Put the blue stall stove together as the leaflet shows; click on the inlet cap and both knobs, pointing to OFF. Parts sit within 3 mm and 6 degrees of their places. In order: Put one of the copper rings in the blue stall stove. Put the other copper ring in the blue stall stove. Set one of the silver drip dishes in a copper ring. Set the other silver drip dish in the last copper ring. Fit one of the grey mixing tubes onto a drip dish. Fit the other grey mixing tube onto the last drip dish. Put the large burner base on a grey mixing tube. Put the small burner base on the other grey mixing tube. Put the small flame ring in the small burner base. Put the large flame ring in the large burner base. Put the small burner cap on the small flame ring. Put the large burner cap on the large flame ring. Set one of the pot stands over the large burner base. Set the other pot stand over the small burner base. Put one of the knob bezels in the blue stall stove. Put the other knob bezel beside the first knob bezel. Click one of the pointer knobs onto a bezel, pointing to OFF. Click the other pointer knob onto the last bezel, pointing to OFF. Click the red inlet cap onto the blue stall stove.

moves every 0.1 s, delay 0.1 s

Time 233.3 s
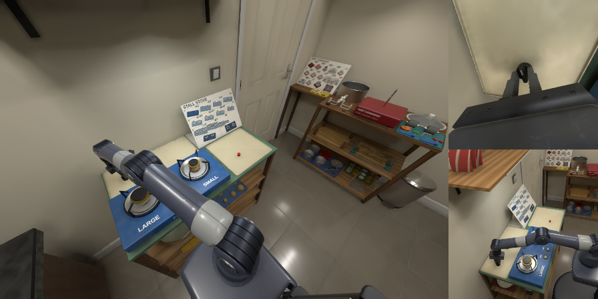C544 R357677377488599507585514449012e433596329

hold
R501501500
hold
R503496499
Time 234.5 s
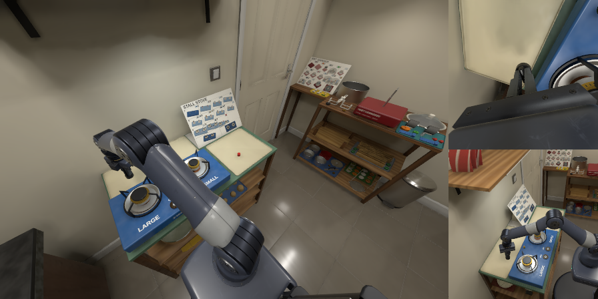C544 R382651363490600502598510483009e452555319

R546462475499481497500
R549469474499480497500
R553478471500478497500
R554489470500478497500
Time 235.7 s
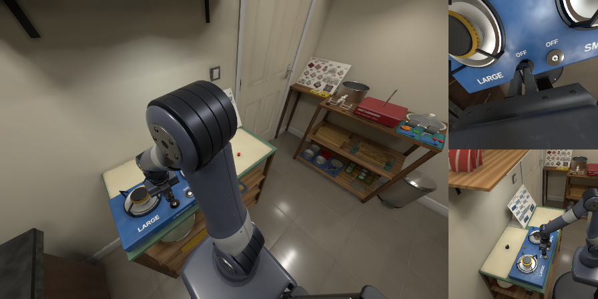C544 R441651331501600499577500563009e486530297

R504506497500498500500
hold
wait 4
R500500501
hold
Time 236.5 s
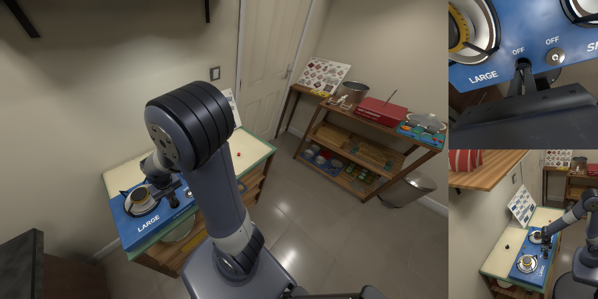C544 R442653330501600500576500565009e486530297

hold
hold
R500501500
R500503499
R501504499
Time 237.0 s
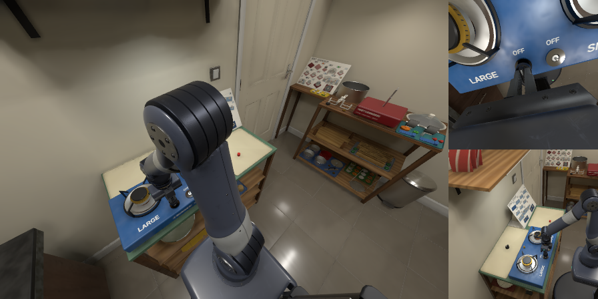C544 R441653330501600499576500565009e485530298

R501503500
R501503500
R500503500
R500503500
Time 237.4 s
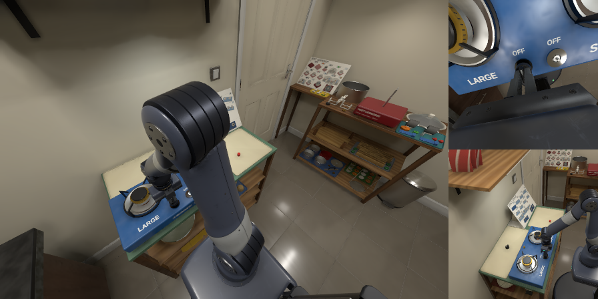C544 R441655330501600499576500565009e484530298

R501504500
R501505500
R501504500
R500503500
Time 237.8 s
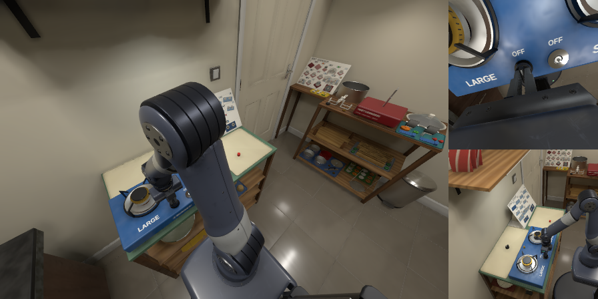C544 R441657330501600499576500565009e483531299

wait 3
R501502500
R501505500
R501507500
R501509500
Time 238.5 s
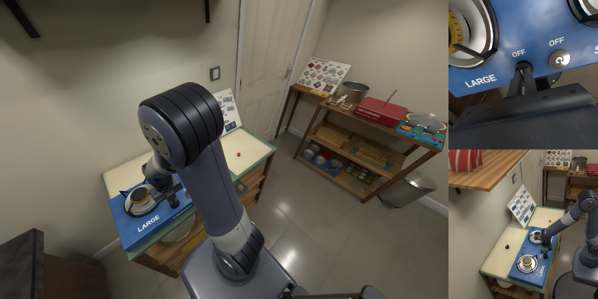C544 R441658330500600500576500565009e482531300

R501509500
hold
R501507500
R501504500
R501501500
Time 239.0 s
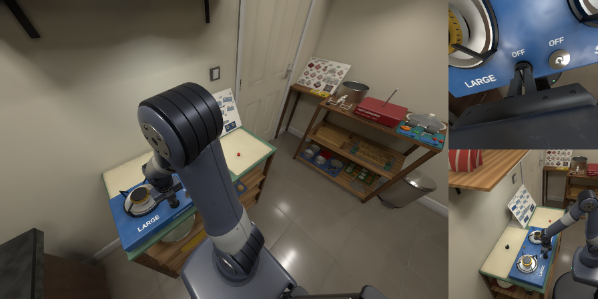C544 R441658330500600499576500565009e482531300

R501498500
hold
hold
R501498500500500500513
hold
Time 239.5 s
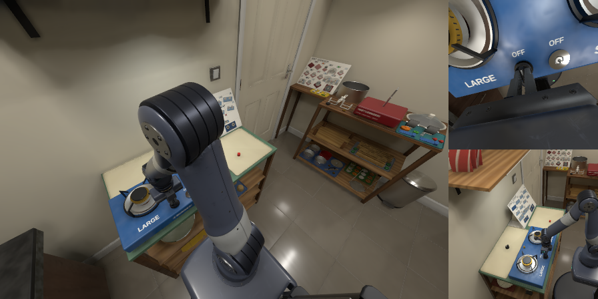C544 R442658330500600499576500565010e483531300

hold
hold
R500498501
R500489501
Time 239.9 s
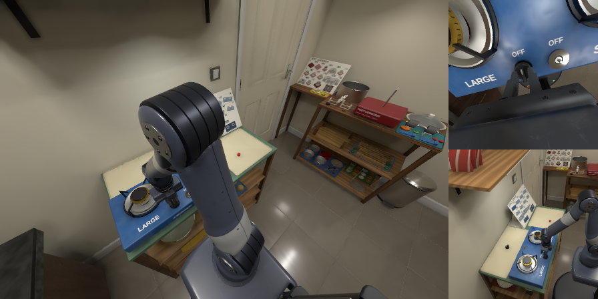C544 R441657330501600499576500565022e483531299

R499481503500498500500
R494479511500495500500
R487484521500491500500
R478493534500484500500
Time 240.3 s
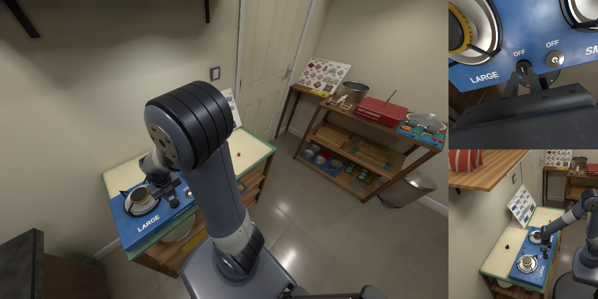C544 R439650334501600500573500569022e485530299

R471500544500479500500
R467504551500477500500
R465506553501476500500
R465507553501476500500
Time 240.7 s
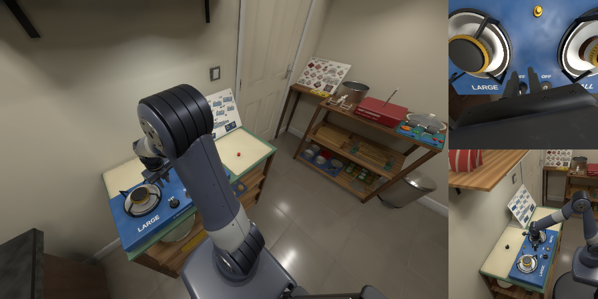C544 R426650353501600499548500588022e473538312

R466507553501476500500
R467511552501476501500
R466515552500476501500
R466518551500476500500
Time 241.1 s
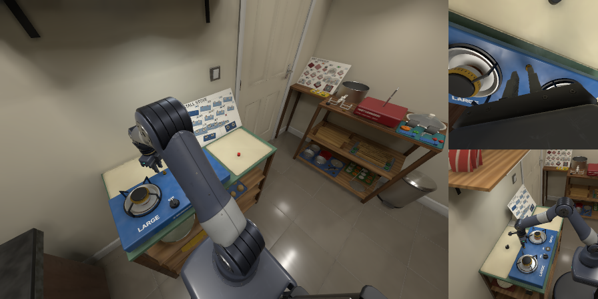C544 R411655376501600499513500599022e461554327

R467520550501477500500
R471519545501479501500
R473518541501481501500
R478514533501485501500
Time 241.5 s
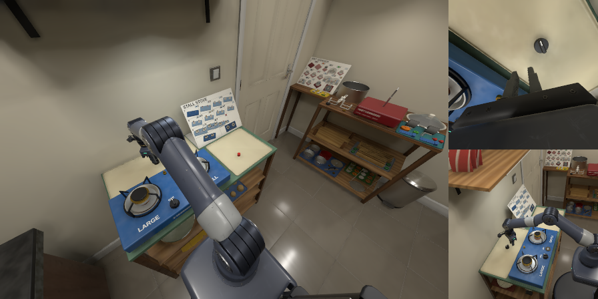C545 R397663397501600499479501598022e451578341

R484510524501489501500
R492505513501494501500
hold
R500499500
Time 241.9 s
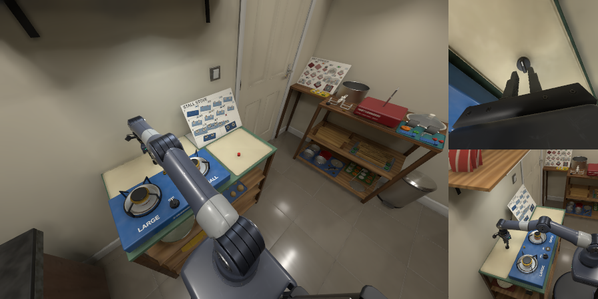C545 R391667406501600500466500594022e448591345

R500499499500500500500
hold
hold
hold
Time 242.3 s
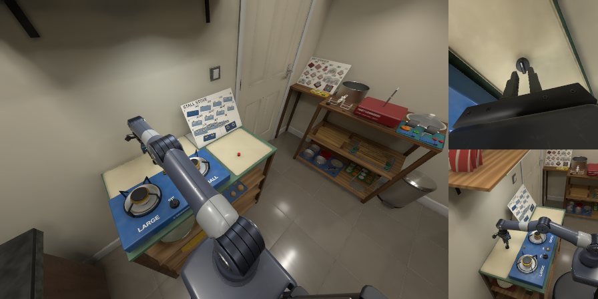C545 R391667406501600500466500594022e448592345

hold
hold
R502498499
hold
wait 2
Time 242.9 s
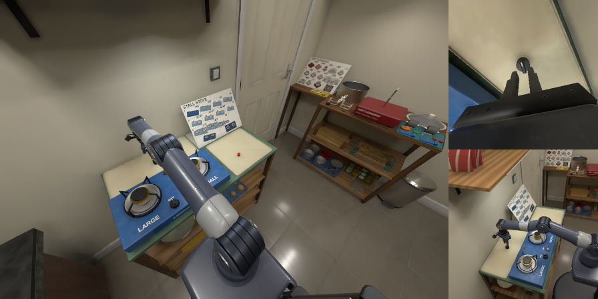C545 R391667406501600500466500594022e448591345

R501510499
R501521499500501500500
R501524499
R501519499500501501500
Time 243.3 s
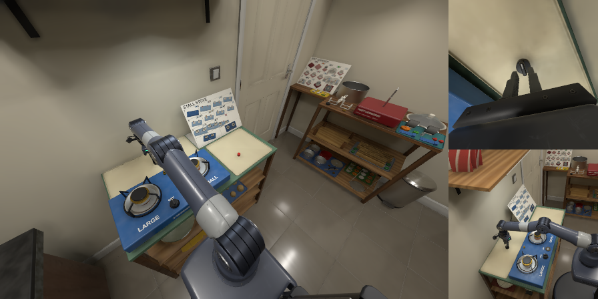C545 R391673405501600500467501594022e447594345

R501511499
R501503500
hold
hold
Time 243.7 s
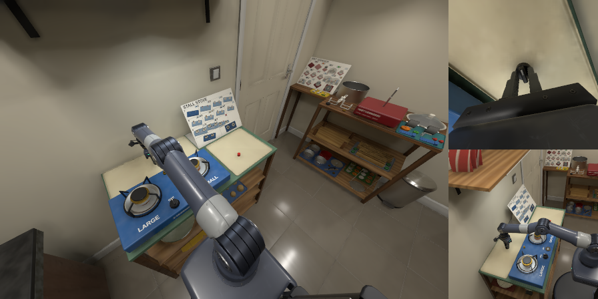C545 R391677405500600500467500594022e447595346

R501499500500500500478
hold
hold
hold
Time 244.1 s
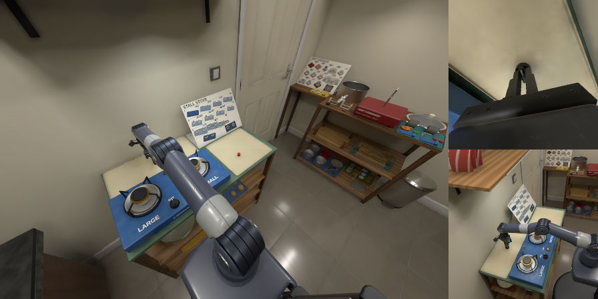C545 R391677406500600500467500594009e447596346

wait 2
R501498499
R504491496500501500500
R508481492500504500500
R518472483500510500500
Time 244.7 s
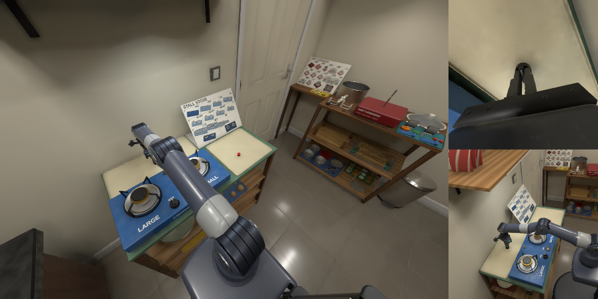C545 R392675404500600500468500595009e448590344

R529467473500515500500
R536464466500518500500
R538464464500519500500
R539466463499519499500
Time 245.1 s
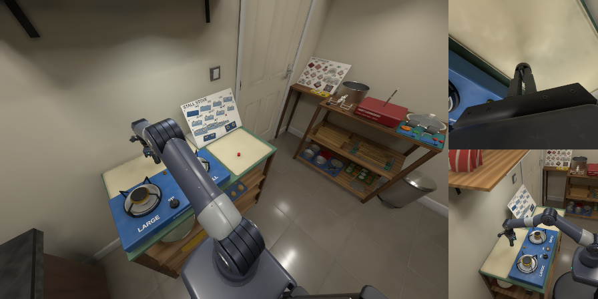C545 R404661393500600501491499600009e458562334

R540469462499520499500
R542479460499522500500
R544489459499523500500
R545496458499523499500
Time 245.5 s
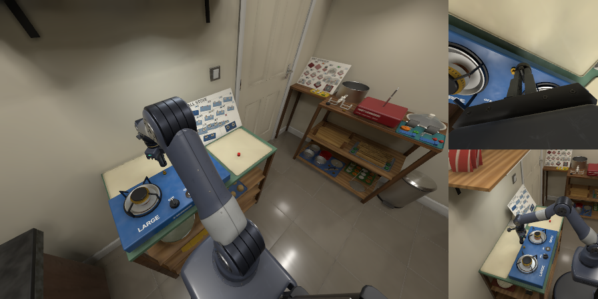C544 R422650376500600500523500597009e472543321

R546499456500523499500
R545501457500523500500
R546502457499524500500
R543504460499522500500
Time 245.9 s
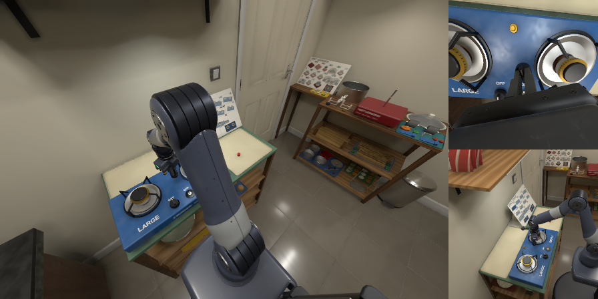C544 R441649357500600501555499583009e484533308

R538507464499519500500
R527508474499514499500
R518507483500509499500
R509504492500504500500
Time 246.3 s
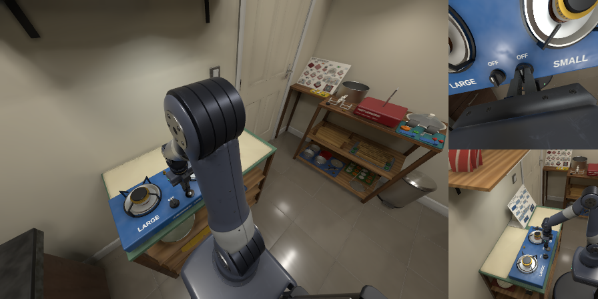C544 R455652344500600500575500567009e491529300

hold
hold
hold
hold
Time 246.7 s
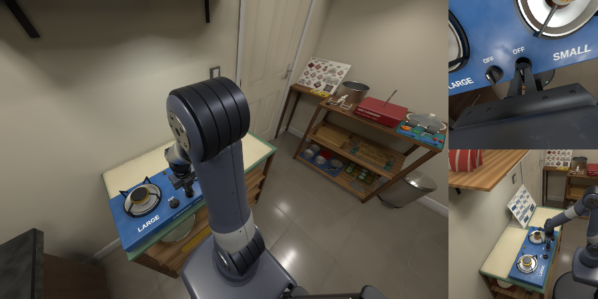C544 R457653342500600500576500565009e491529300

hold
R500500500
hold
R500500501
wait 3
R501501500500501500500
R501503500
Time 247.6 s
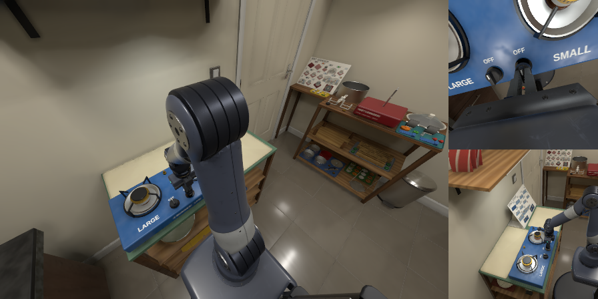C544 R457653343500600500576500565009e491529301

R501504500
R501504500
R501503500
R500503500
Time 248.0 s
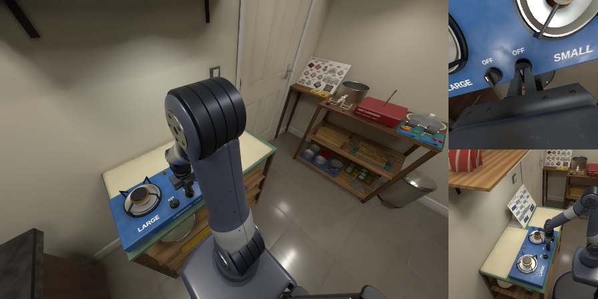C544 R457655343500600500576500564009e490530302

R500503500
R500504500
R501504500
R501505500
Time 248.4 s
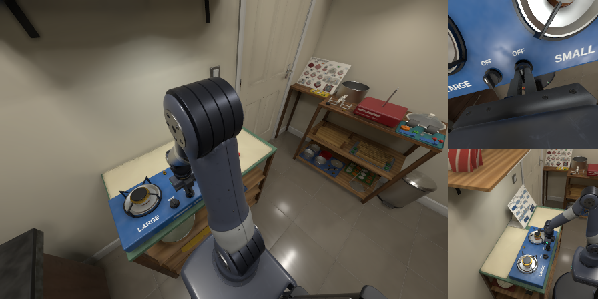C544 R457657343500600500576500564009e489530303

hold
R500501500
hold
hold
R501503500
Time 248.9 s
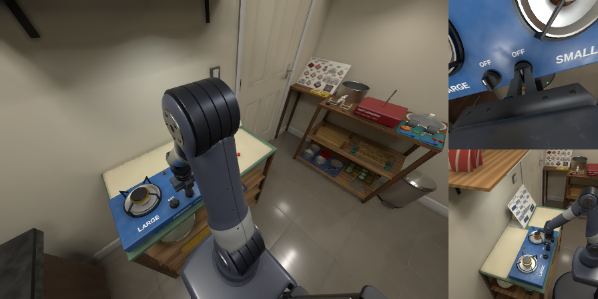C544 R457658343500600500576500564009e489531304

R501505500
R501507500
R501509500
R501509500
hold
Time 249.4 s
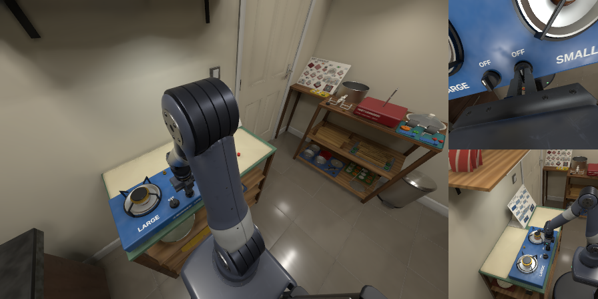C544 R457658343500600500576500564009e488531305

R501507500
R501505500
R501502500
R501499500
R501498500
hold
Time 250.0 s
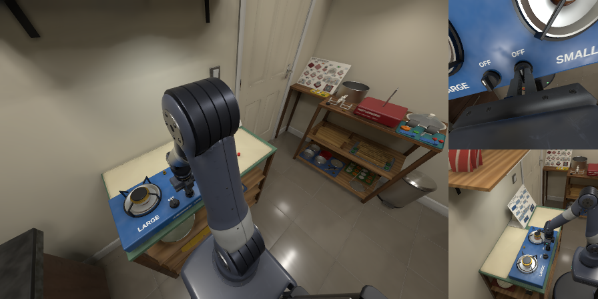C544 R457658343500600500576500564009e489531304

hold
R501500500
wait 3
R501500500500500500521
hold
hold
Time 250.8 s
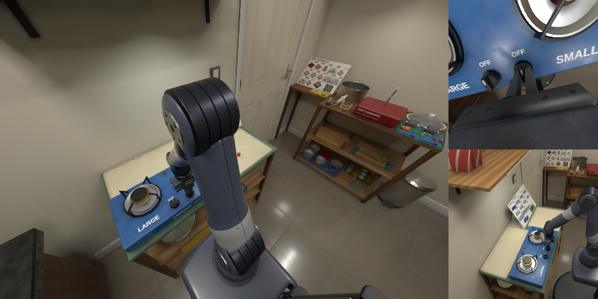C544 R457658343500600500576500564020e488531304

hold
hold
hold
R501495500
R501485501
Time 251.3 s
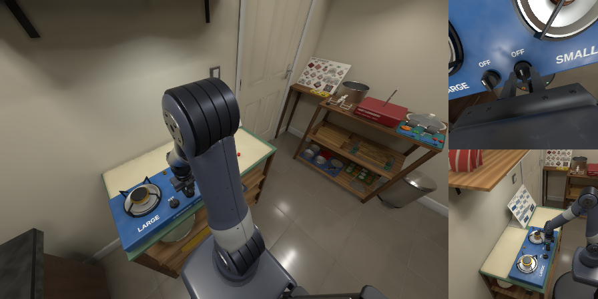C544 R457658343500600500576500564030e489530303

R505478506500501500500
R512479514500504500500
R521482525500507500500
R530485537500510500500
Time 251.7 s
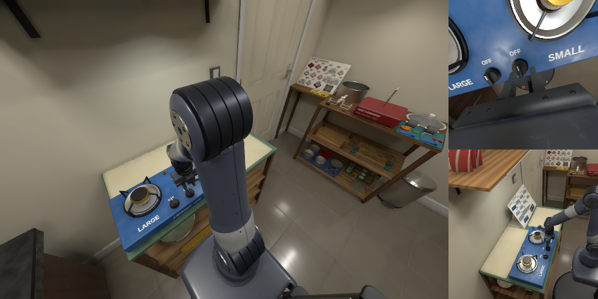C544 R460650347500600500579500561030e495529300

R537488545500512499500
R540489547500512499500
R541490548500513500500
R541494549500513500500
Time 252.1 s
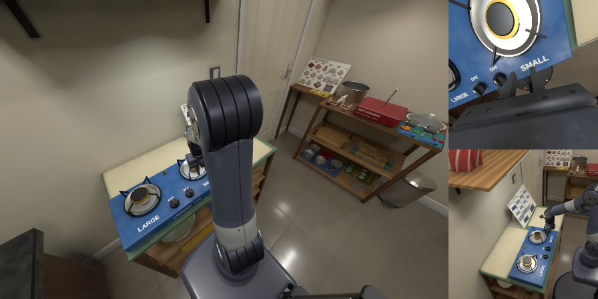C544 R476644366500600500589500546030e499530307

R540502548500513499500
R539513547501513499500
R538523545501512499500
R537529545500512499500
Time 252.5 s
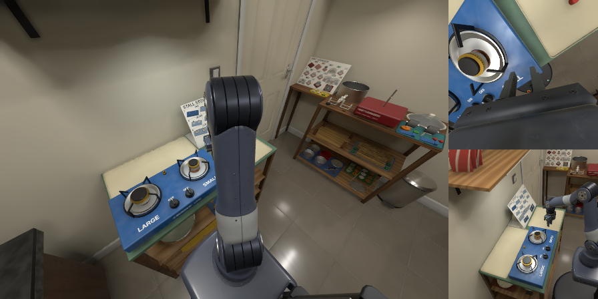C544 R493647387500600499596501528030e502536323

R536530544500512499500
R536530544501512499500
R536530543501512500500
R534529541501511500500
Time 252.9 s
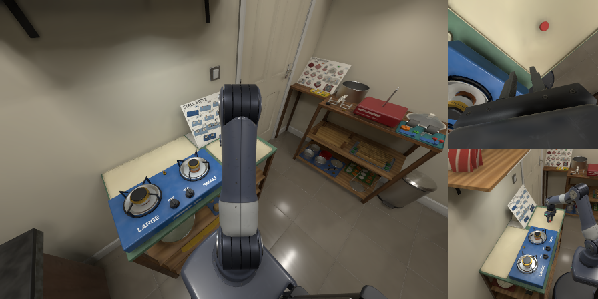C545 R509659406500600499599500510030e509550342

R529525536501510499500
R521519527501507499500
R513512516501504500500
R505505506
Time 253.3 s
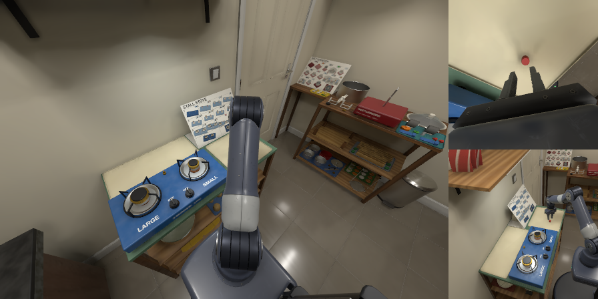C545 R520669419500600499600500498030e514561352

hold
hold
hold
hold
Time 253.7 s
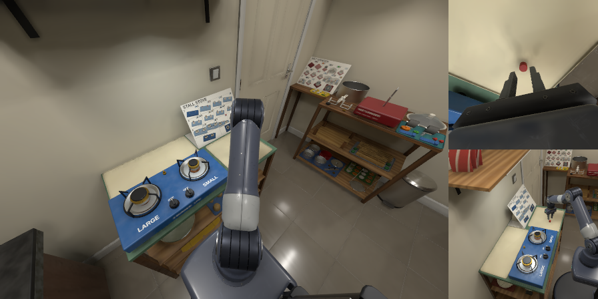C545 R521670421500600500600500497030e514561352

hold
R499499499
hold
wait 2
R500510499
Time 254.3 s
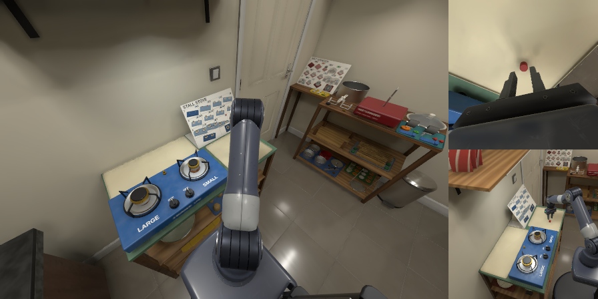C545 R521670420500600500600500497030e514561352

R501520499
R501523499
R500520499
R500512499
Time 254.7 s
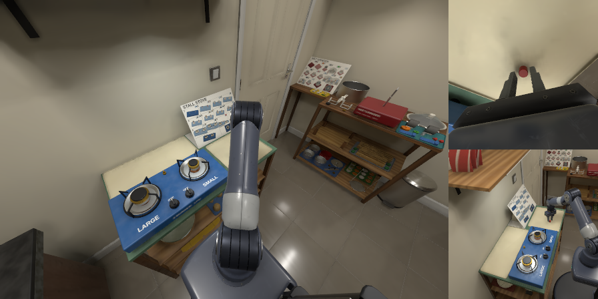C545 R521679420500600500600500497030e514565356

hold
hold
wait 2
R500499499500500500479
hold
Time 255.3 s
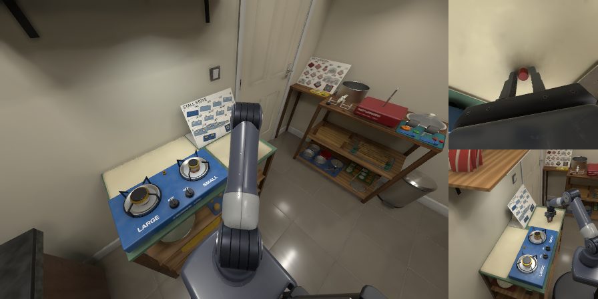C545 R521680420500600500600500497030e514566356

hold
hold
hold
hold
R497495499
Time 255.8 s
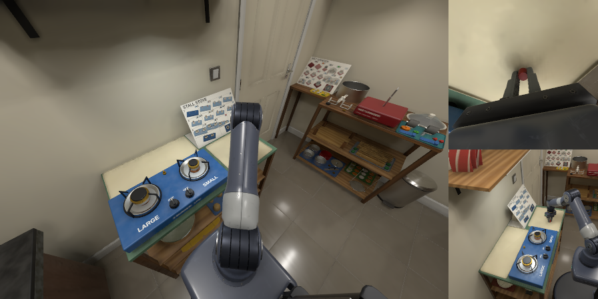C545 R521680420500600500600500497019e514566356

R493486497500499500500
R482477491500496500500
R466471483500492500500
R455469478500490500500
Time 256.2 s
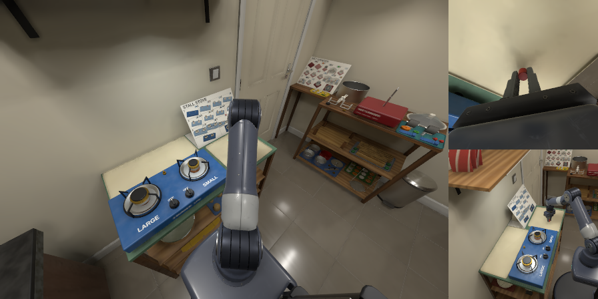C545 R513671417500600500600500503019e510559351

R450467476500489500500
R450468475499488500500
R450468475499488500500
R451468476499488501500
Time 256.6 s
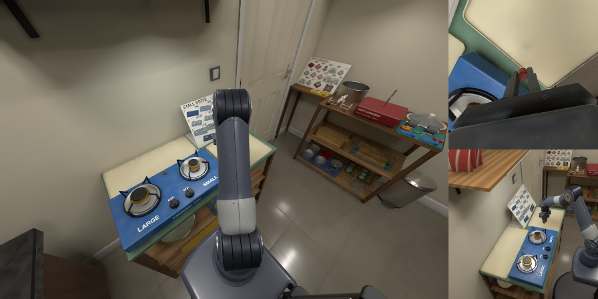C545 R491657407501600500598499521019e499547339

R449467476500488501500
R450468476500489500500
R451470476500489500500
R453477477499489501500
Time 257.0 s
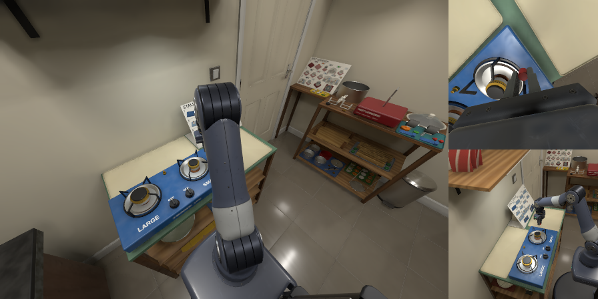C545 R469644397501600500593499537019e492540328

R454487478499489501500
R451496478500488500500
R446499475500487500500
R444502473500487501500
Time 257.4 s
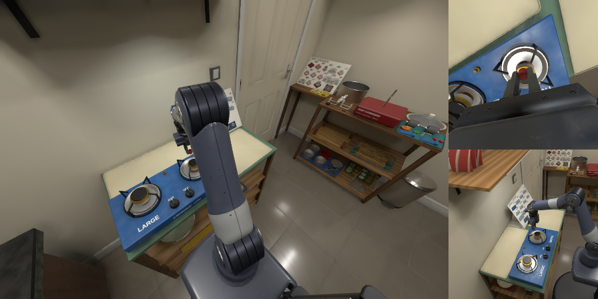C545 R447640386501600500584499554019e483539322

R444508473500487501500
R448518475500488500500
R456530480499490500500
R467532484499492501500
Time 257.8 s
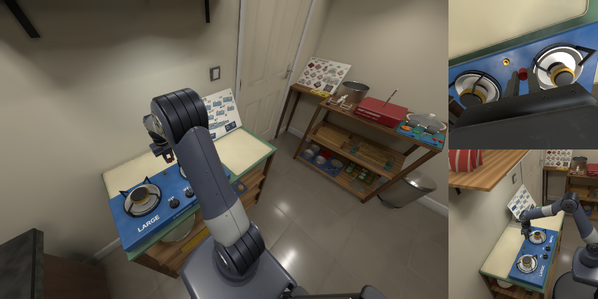C544 R425648376502600500573499568019e471544322

R478526489500495501500
R488514494500497501500
hold
hold
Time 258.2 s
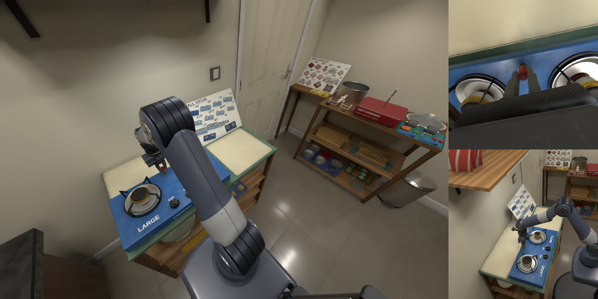C545 R418656373501600499570500572019e466548323

R502499500
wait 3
R502499500
hold
hold
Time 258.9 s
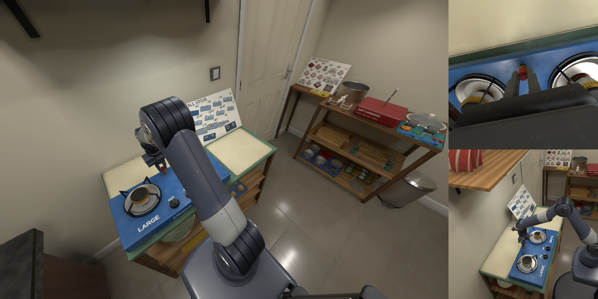C545 R418656373501600499570500572019e466548324

hold
R501500500
R501502499
R501504499
R501504499
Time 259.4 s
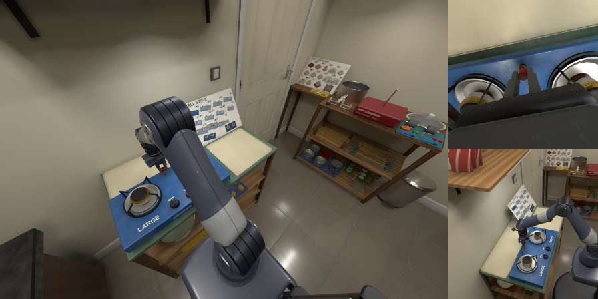C545 R418657373501600499570500572019e466548324

R501503499
R501503499
R501503500
R501504500
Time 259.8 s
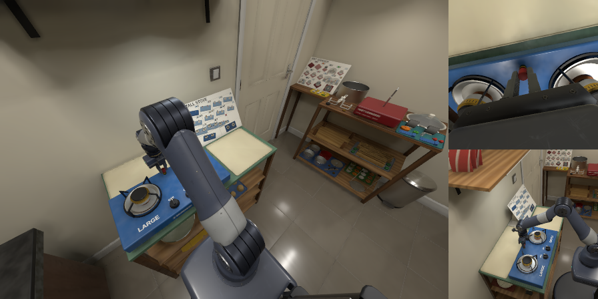C545 R418658373501600499570500572019e465549324

R501504500
R501504500501500500500
R501503500
hold
